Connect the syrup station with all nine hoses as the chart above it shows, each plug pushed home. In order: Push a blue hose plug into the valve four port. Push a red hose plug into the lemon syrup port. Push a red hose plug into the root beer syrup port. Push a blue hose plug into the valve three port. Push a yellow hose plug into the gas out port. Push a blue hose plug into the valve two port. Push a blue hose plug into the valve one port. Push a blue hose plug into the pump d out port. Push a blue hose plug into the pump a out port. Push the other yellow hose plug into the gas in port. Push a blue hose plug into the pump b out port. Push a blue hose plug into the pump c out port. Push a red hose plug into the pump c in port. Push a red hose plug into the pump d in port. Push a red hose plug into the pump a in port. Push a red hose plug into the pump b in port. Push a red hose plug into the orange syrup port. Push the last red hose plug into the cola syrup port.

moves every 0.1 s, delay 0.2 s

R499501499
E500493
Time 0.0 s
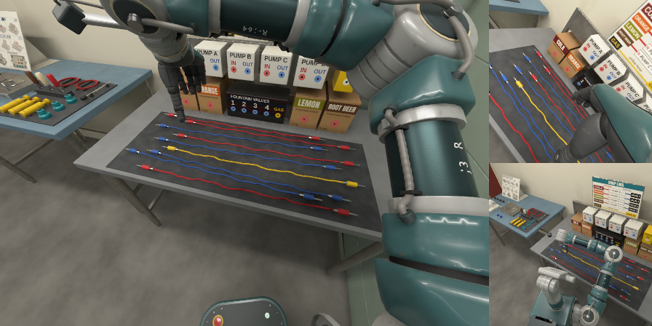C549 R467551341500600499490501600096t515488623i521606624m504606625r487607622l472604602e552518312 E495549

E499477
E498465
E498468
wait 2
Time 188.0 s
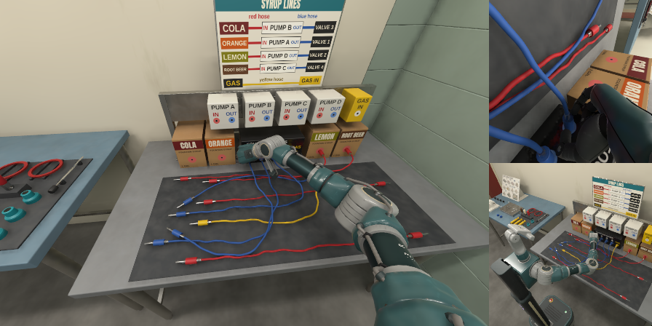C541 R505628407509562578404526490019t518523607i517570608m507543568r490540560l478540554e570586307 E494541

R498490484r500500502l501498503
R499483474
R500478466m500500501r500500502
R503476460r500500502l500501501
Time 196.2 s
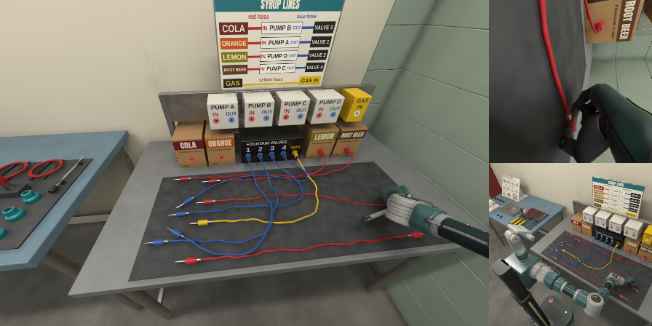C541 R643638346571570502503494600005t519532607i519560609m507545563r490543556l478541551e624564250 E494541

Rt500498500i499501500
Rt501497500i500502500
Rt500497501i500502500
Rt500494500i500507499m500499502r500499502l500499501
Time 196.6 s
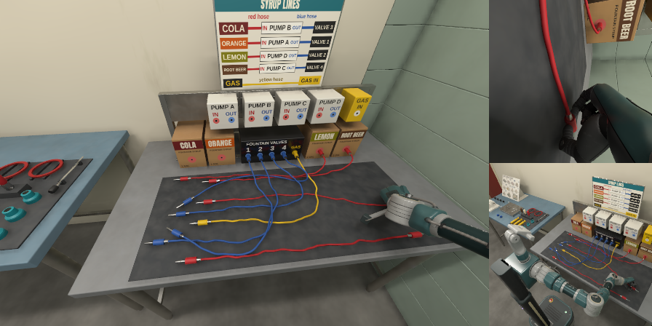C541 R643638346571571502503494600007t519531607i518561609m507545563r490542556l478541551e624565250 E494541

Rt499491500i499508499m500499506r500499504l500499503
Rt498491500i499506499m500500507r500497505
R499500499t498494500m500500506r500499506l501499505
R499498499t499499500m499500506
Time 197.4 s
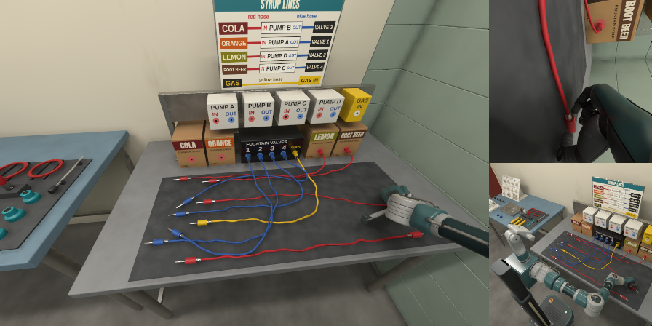C541 R643634346571570502503494600019t517523607i517570608m506544573r490541564l478540557e624562249 E494541

R500461499t500501500
R499462499
R499476499l500499501
hold
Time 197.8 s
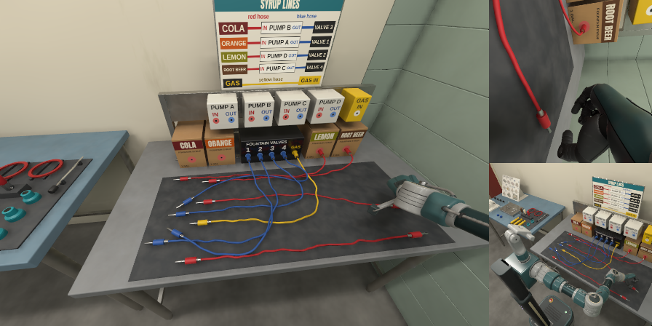C541 R643621346571570502503494600017t517524607i517569608m506544574r490540566l478540559e625554246 E494541

Rm500500501
hold
hold
B500505500
B500513500
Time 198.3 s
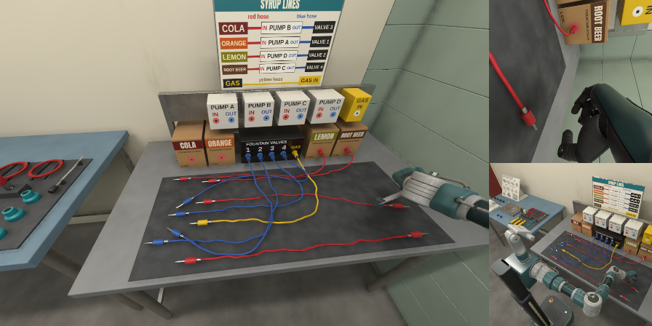C541 R643617346571570502503494600016t517525607i517569608m506544574r490540566l478539560e625553245 E494541

B500523500
B500532500
B500541500
B499548500
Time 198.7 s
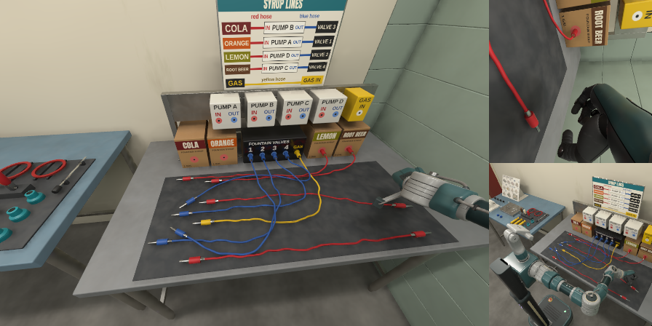C541 R642617346571571502503494600016t517525607i517569608m506544574r490540566l478539560e623553245 E494541

B499554500
B499559500
B500564500
B500568501
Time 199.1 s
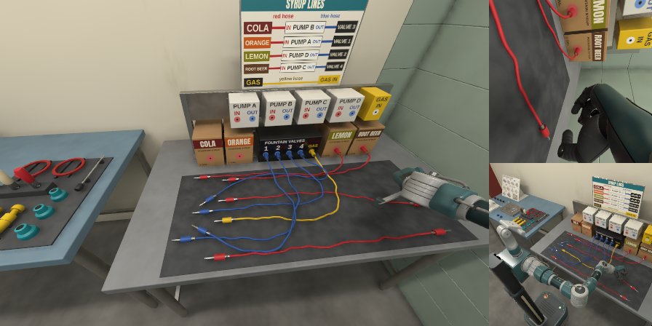C541 R643617346571570502503494600016t517525607i517569608m506544574r490540566l478539560e622553245 E494541

B500571501
B499572500
B499573500
B499572500
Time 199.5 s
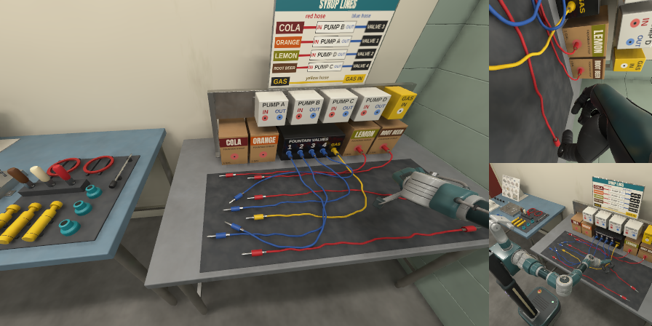C541 R643617346571570502503494600016t517525607i517569608m506544574r490540566l478539560e626553245 E494541

B499569500
B500566500
B500561500
B500556500
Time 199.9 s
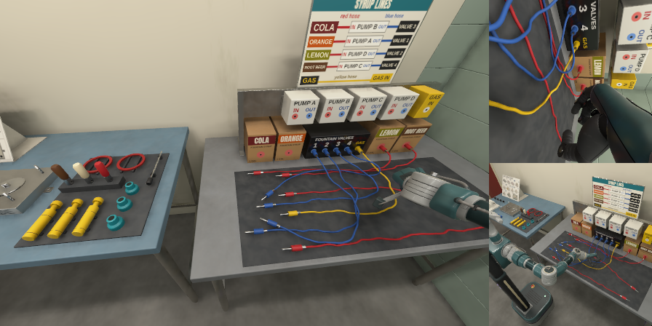C541 R643617346571570502503494600016t517525607i517569608m506544574r490540566l478539560e622554245 E494541

B499550500
B499543500
B499535500
B500527500
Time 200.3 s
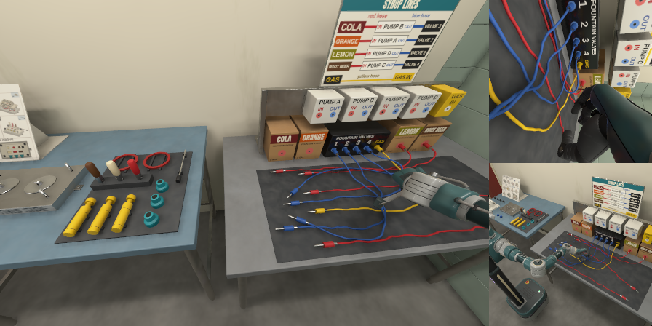C541 R643617346571570502503494600016t517525607i517569608m506544574r490540566l478539560e624554245 E494541

B500518500
B500508500
hold
hold
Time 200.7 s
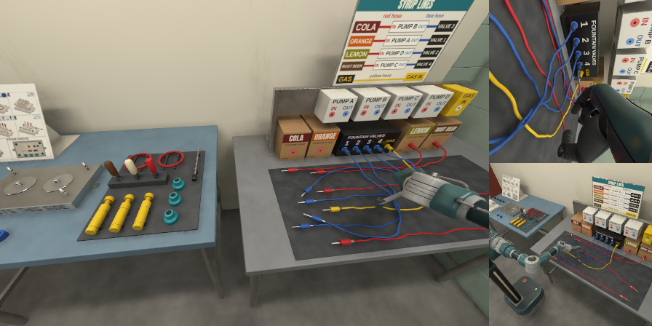C541 R643617346571570502503494600016t517525607i517569608m506544574r490540566l478539560e626554245 E494541

hold
hold
hold
hold
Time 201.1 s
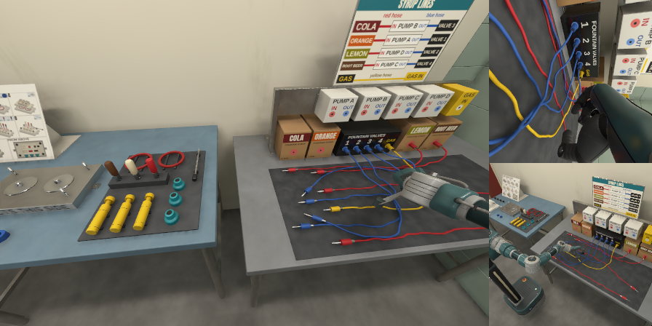C541 R643617346571571502503494600016t517525607i517569608m506544574r490540566l478539560e625553245 E494541

R488496496501501505500
R476492493502503510500
R465488490503505514500
R460489489503505517500
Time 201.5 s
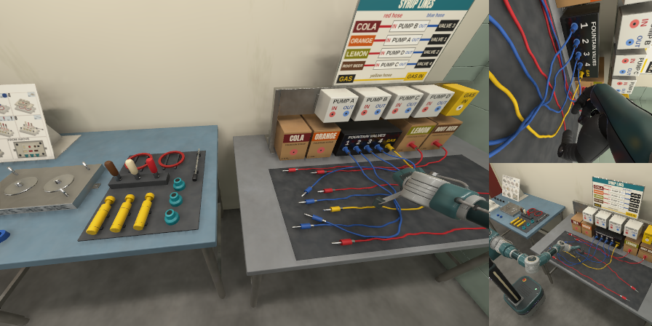C541 R640616345568574502504494600016t517525607i517569608m506544574r490540566l478539560e625551244 E494541

R458489488503505519500
R458492488503506519500
R458494488503506519500
R457496488503506519500
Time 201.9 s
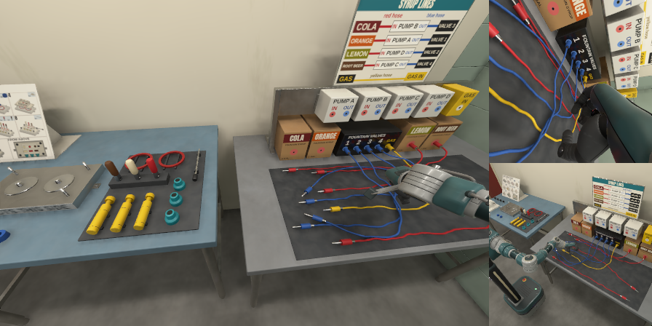C541 R620612340545589501515491598017t517525607i517569608m506544574r490540566l478539560e625547241 E494541

R458498487503506518500
R458501487503505518500
R458504488503505519500
R458507488503506519500
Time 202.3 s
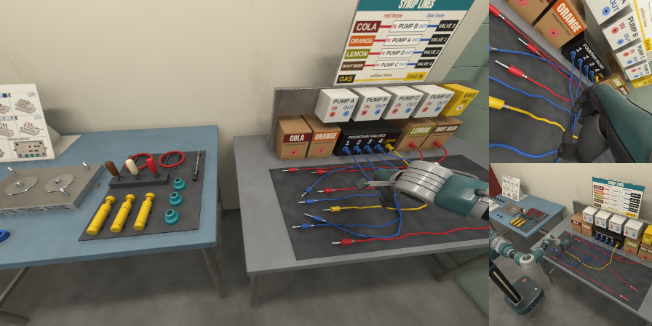C541 R602611335520598503526492596017t517525607i517569608m506544574r490540566l478539560e625544239 E494541

R458510488503506519500
R457514487503505518500
R458519487503505518500
R461524488503505517500
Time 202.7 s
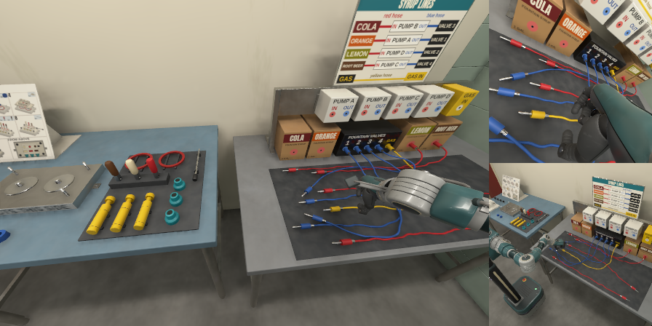C541 R583615331493600507535496593017t517525607i517569608m506544574r490540566l478539560e625545239 E494541

R473526492502503512500
R487524496501501506500
R496515499
hold
